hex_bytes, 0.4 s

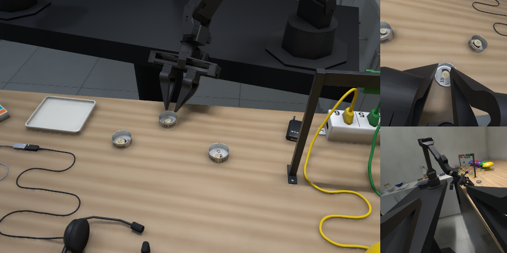R -417 282 789, 99 4 -17, -17 1 -99, 66. L -47 469 560, -28 70 -66, -92 0 39, 19. Camera 510, -2 69 73, 100 2 0

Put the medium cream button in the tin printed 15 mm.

8008008008008008000008377255547EF995817B7F
